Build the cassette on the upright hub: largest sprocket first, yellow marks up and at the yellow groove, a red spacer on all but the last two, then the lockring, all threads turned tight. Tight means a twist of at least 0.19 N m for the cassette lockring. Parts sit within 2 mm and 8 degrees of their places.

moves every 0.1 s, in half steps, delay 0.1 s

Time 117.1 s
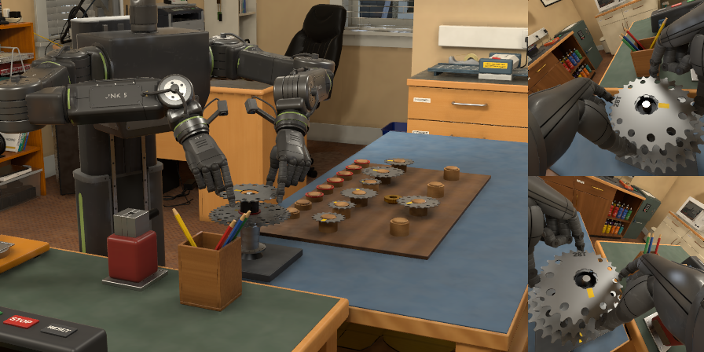C515 R483607609526596508533499406048t511498605i511581605m505537556r492534551l482534546e387569631 L504608615469595491476501597049t510503604i511419606m505463557r492465550l482466546e528570716

R501512504 L499514504
R501514504 L499516504t505494502m500500499
R501518504 L499520504
R501520504 L499522504
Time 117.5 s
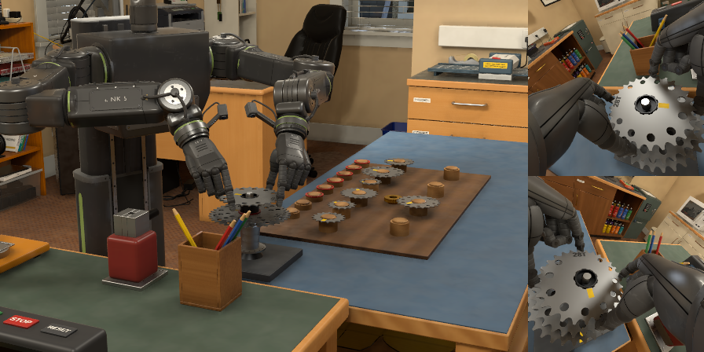C515 R483609609526596508533499406048t511498605i511581605m505537556r492534551l482534546e387570631 L504609615469595491476501597049t510503604i511419606m505463557r492465550l482466546e528571716

R501520504 L499520504
R501516504 L499516504
L499512504
hold
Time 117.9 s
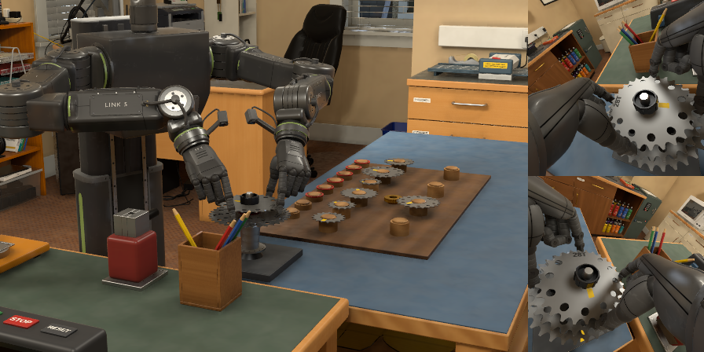C515 R483613609526596508533499406048t511498605i511581605m505537556r492534551l482534546e387571631 L504613615469595491476501597049t510503605i511419606m505463556r492465550l482466546e528573716

hold
hold
hold
R499500502501500498500t501502500i501498500 L501500504t502497500i500502500
R496500501t500499500i500499500 L505500505t499500500i500501500
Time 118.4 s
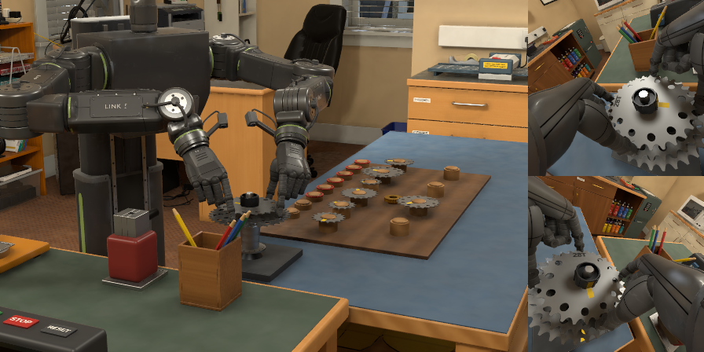C515 R482613609526596508533499406048t511498605i511581605m505537556r492534551l482534546e387571631 L504613616469595491476501597049t510503605i511419606m505463556r492465550l482466546e527573717

R492498500i500501500 L509500506t500501500i500499500
R489496501t500498500i500502500 L511498507t500502500i500498500
R484492500t500498500i500504500 L516492509t500502500i500497500
R480482497t501494499i501506499m500500503r500500502l500500501 L520482510t500503499i500497499
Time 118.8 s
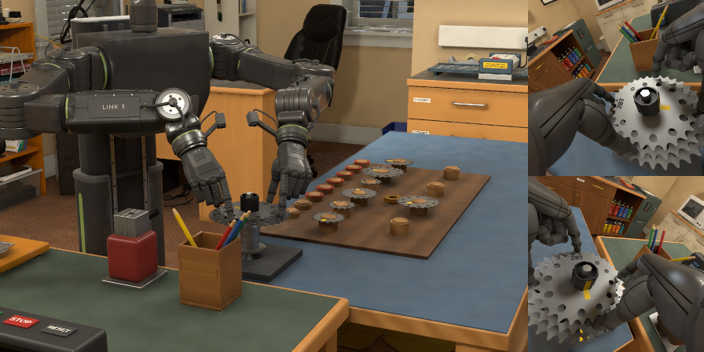C515 R482613609527596509533499406050t511497605i511582605m505537556r492534551l482534546e385572631 L505613616469595491476501597051t510504605i511418605m505463556r492465550l482466546e528573717

R482460497t501494499i501505499m500500504r500499502l500499502e485480500 L518460509t501504499i501495499m500500503r500500502l500500501
R486438498t502495499m500500505r500499503l501499503e490470499 L512438508t502504499m500500504
R491424502i501502499e501464498 L509424506m500500505r500500503
R495424503m500500502r500500502l500500501 L505422505t502502500i501497499l500500501e501456498
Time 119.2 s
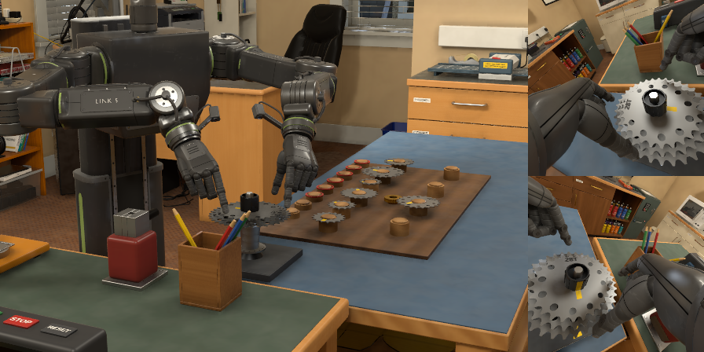C515 R479608608527596509533499406059t512491604i512588604m505536560r492534553l482533548e383569632 L508609617469595491476501597057t511508604i512415605m505463558r492465552l482466546e529571718

R497444503l500500501 L503442505m500500502l500500501e499464498
Rt500499500m500500501r500500501l500500501 Lr500500502l500500501e497480497
R499486502i500503499r500500501 Lm500500501l500500501
Rl500500501 Li500497499l500500501
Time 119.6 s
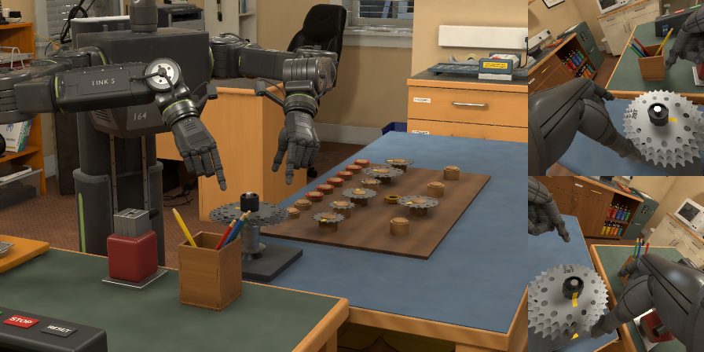C515 R478599608527596509533499406059t512490603i513586605m505536562r492534555l482533549e382565631 L508599617469595491476501597059t513510603i513414605m505463562r492465554l482466547e530565718

Lr500501501l500501502
L501498504
hold
hold
hold
